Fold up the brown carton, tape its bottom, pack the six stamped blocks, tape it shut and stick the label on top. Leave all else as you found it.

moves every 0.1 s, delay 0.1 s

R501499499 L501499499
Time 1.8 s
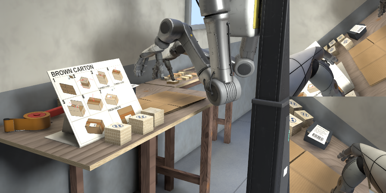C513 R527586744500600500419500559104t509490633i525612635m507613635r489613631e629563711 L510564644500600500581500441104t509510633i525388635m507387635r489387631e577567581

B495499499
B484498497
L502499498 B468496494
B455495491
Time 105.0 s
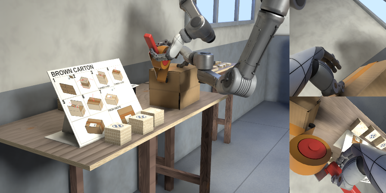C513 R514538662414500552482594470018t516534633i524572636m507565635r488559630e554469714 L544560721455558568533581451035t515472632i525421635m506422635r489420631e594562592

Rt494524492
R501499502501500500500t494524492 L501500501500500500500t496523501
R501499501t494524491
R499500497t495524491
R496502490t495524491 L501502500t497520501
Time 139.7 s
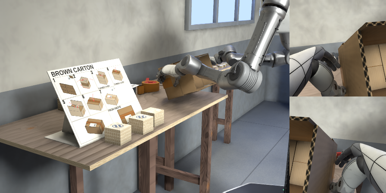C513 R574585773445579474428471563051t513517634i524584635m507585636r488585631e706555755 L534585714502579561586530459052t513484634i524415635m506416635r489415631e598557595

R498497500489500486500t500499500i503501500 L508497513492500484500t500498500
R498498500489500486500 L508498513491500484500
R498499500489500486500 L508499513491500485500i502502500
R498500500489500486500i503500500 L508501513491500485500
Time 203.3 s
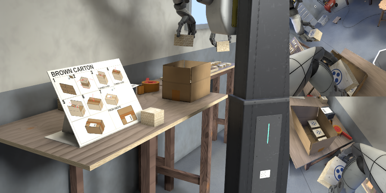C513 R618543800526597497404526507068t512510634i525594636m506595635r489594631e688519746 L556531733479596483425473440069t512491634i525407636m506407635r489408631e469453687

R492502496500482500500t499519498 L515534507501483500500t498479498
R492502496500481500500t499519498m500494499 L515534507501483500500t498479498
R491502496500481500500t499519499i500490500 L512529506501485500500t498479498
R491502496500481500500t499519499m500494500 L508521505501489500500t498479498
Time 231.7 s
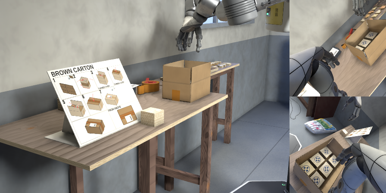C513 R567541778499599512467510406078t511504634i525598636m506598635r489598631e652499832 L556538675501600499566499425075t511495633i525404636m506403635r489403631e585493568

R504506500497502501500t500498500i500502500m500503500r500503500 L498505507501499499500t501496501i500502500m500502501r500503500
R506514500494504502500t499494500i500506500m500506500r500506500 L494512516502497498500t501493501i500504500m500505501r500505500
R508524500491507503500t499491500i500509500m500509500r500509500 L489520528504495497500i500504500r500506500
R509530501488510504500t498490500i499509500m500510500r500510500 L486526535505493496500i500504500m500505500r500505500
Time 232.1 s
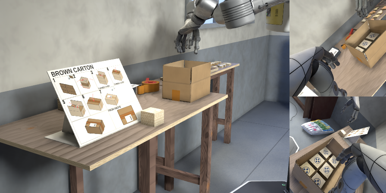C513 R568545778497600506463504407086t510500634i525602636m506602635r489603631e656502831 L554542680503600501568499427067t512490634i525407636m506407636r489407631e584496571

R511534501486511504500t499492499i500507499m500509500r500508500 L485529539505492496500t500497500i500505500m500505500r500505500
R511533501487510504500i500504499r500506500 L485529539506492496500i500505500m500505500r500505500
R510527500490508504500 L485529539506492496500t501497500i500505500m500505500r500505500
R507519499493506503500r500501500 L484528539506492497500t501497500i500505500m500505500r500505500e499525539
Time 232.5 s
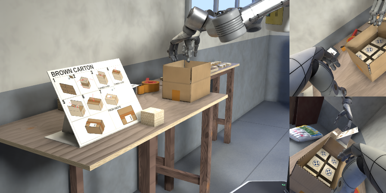C513 R572560779492599487450484415104t509490633i525611635m506612636r489613631e670514826 L547554698510599510576499435058t512487634i525412636m506413636r489413631e581508587

R504509499 L484529539506492497500t501497500i500505500m500506500r500505500
R502502499 L485528538506493497500t501496500i500505500m500506500r500505500
R501499499500500500500 L488523531505494498500t501496500i500505500m500506500r500505500
L492516521504495499500t501496500i500505500m500506500r500505500
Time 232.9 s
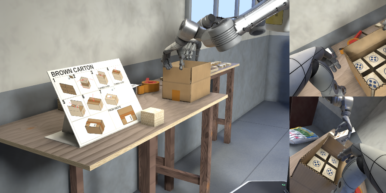C513 R573563778489598483447480418104t509490633i525612635m506612635r489613631e675519823 L540566715515597518582498443047t513482634i525419636m506420636r489420631e581518603

L496508510t501495500i500505500m500506500r500505500
Lt501495500i500506500m500506500r500504500
Lt501495500i500506500m500506500r500504500
L501499499500500500500t501495500i500506500m500506500r500504500
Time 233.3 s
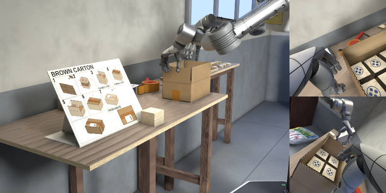C513 R573563778489598483447480418104t509490633i525612635m506612635r489613631e675519823 L539570719514597521584499446034t514477634i525426636m506428636r489426631e582522610

Lt501495500i500506500m500506500r500504500
Lt501495500i500506500m500506500r500504500
Lt501495500i500506500m500506500r500504500
Lt501495500i500506500m500506500r500504500
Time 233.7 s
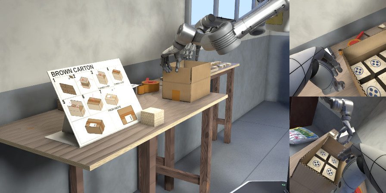C513 R573563779489598483447480418104t509490633i525612635m506612635r489613631e675519823 L539570719515597521584499446020t515471634i525433636m506435636r489431631e582522610

Lt501495500i500506500m500506500r500504500
Lt501495500i500506500m500506500r500504500
Lt501495500i500506499m500505499r500504500
Lt501495500i500506499r500504500
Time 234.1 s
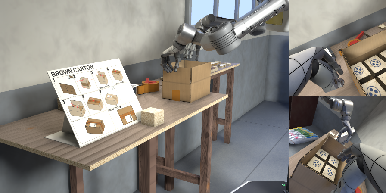C513 R573563778489598483447480418104t509490633i525612635m506612635r489613631e675519823 L539570719515597521584499446006t516464634i525441636m506443636r489436631e582522610

Lt501495500i500504500r500505500
R500504496 L503501500t501495500r500505500
R496515491500499501500 L507507501501499501500t501495500r500505500
R493518486 L510509505t501495500
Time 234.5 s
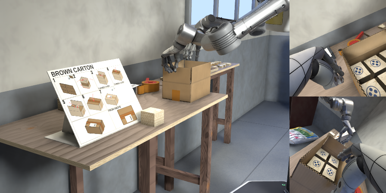C513 R572565778489598483447480418104t509490633i525612635m506612635r489613631e675519823 L539570719514597521584499446000t517458634i525445636m506445635r489442631e582522610

R490509482 L513505512t500497499i500502499m500501500
R489501480 L513499517499500501500t501489496i498507497m500504499
R488499479 L515499520498500502500t502484494i498509496m500505498
R488502479 L515502521497500503500t500494498i499504498m500501499e499501523
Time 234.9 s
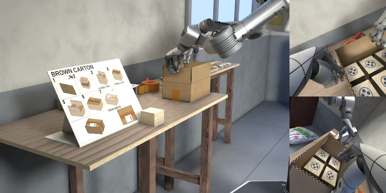C513 R568569770489598482448479417104t509488632i525612635m506612635r489613631e670524821 L544573725513597521585500447000t518455634i525446635m506447635r489444631e584526614

R488507478 L516506521496500503500t500497499i500502499m500499500
R488512479t501507502 L514512519496500503500t500498499
R490518482501500500500t501509503 L511518514496500503500i500501500
R492524485504500498500t501510503 L507522507496500503500
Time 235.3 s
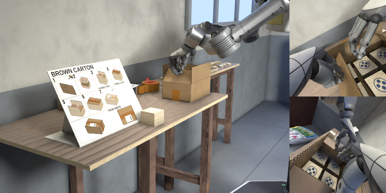C513 R563573762489598483448480417104t508485631i525612635m506613635r489613631e663529817 L549576733509598515585500447000t517456634i525446635m506446635r489444631e585527623

R494529489509500494500t501509503e479514487 L503522501496501502500
R496529491511500492500t501507502 L500513498496500502500t500498499
R498525494509500494500 L500496498497500502500
R500518496506500497500 L502475499497500502500
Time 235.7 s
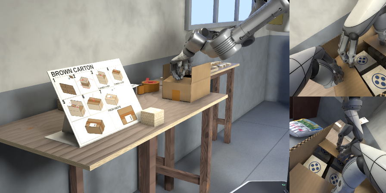C513 R560584758498600496447496415104t509491633i525612635m506613635r489613631e655534813 L549583734506599509585500447000t517456634i525445636m506446635r489444631e587529628

R502510498 L504457498496500503500t501497499e485479502
L510451493496500503500e484477498
L520456484496500502500i499502499e488483491
R502502499 L529469476496500502500e494493485
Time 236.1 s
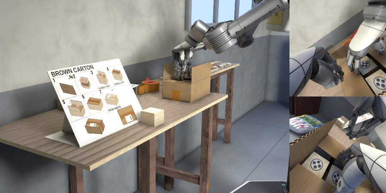C513 R560587758500600500447500415104t509492633i525612635m506612635r489613631e653536811 L552566732502600505585501447000t518456634i525445636m506446635r489444631e582523627

Rt500503500m501501500 L535484473496500502500i499503499e499501483
L531497476
L521506485
L511511492
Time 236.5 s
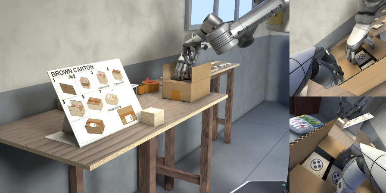C513 R560587758499600500447500415104t509491633i525612635m506612635r489613631e653536811 L565561722499600501585502447000t517456634i525445636m506446635r489444631e582523620

L505510497
L499506500
L494503503
L489504506i500501499
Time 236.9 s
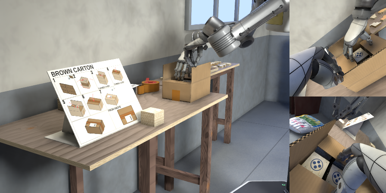C513 R560587758499600500447500415104t509492633i525612635m506613635r489613631e653536811 L566564722499600501585501447000t517457634i524446635m506448634r489444631e583525619

L485506509
L483508510
L483510510t501493498i499505499m500498502r500505500
L484513509t501492498i499506498
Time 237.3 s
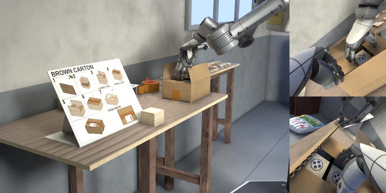C513 R560587758499600500447500415104t509492633i525612635m506613635r489613631e653536811 L559566726500600500585500447000t517457634i525445635m506450632r489444631e582524622

L485515508t501493498i499506498
L487517507t501493498e501500507
L489518505t501493498
R502497499 L492515503t501493498
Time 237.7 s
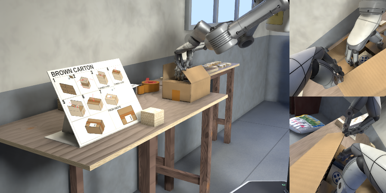C513 R560587758499600500447500415104t509492633i525612635m507613635r489613631e653536811 L553571730500600500585500447000t517456634i525446635m506450632r489449631e582523626

R502489499 L497510500t500493498
R502476499 Lt500494498
R503463499t500500501 Lt500494498
R511460498t499497500 Lt500494498
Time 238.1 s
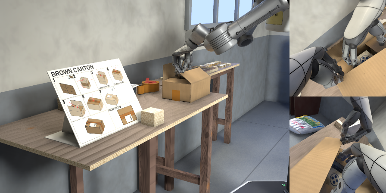C513 R560580758499600500447500415102t509494633i525612635m507613635r489613631e653534813 L551573731500600500585501447000t518456634i525446635m506449633r489449631e583524628

R523470496t499496499 Lt500494498i498506498
R535483494e525494507 Lt500494498
R543495493e535499503 Lt500494498
R542506493 L501502498t500494498
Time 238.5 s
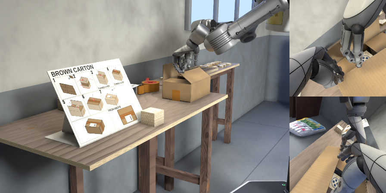C513 R571570757499600500447499415104t509490633i525612635m507613635r489613631e658529817 L551573731499600501585501447000t518456634i525446636m506449633r489449631e583524628

R531516495m499499500 Lt500494498
R518520497499500500500 Lt500496499i499504498m501498501
R506517500 Lt500497499
R500510501 Li499504499
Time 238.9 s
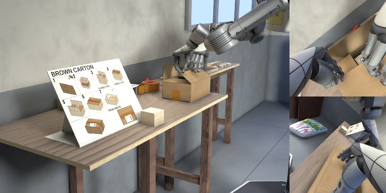C513 R582576755499600499447498415104t509490633i525612635m506613635r489613631e671530816 L551573731499600500585501447000t517456634i525446635m506449633r489449631e583524628

Lt500496499m500498502
hold
hold
Lt500496499i499502499m500498501r499496500
R499503500r499499500 L500497499t500498499i500497500m500497501r499494500
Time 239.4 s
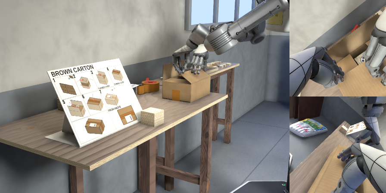C513 R582578756499600499447498415104t509490633i525612635m506613635r489614631e672531816 L551574731500600500585501447000t517456634i525446636m506448634r489449631e583524628

R496508502 L497489502t499507500i501492501m500492501r500486501
R495513504 L490480508t497518501i501481501m500481502r500484501
R495515503 L481474516t497521500i500479499m500477501r500482500
R497515502r498499501 L474475524i499485499m500484500r500490499
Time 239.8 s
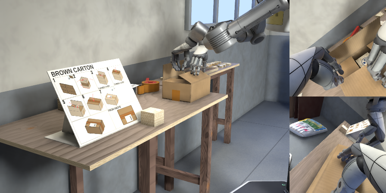C513 R580580756498600498447498415104t509490633i525612635m506613635r490614631e672531815 L549569732500600500585501447009t516463634i526436637m506439635r489436632e581522629

R499512501r498499501 L470481529501500501500m500492500r500491500e493477532
R501509500m500501501r500500501 L473492528
R502508499r501500500 L480505520501500502500r500496500
R502507499 L488514512e504499517
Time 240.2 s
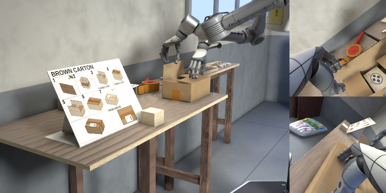C513 R579584757498600498447497415104t509490633i525612635m507613635r488613632e671532814 L537562744500600501585500447039t514477634i525422636m506422636r488422632e578513642

L496516504e500496508
L502512498e497495499
Rt500501500 L509505493
Rm499501501 L514501490
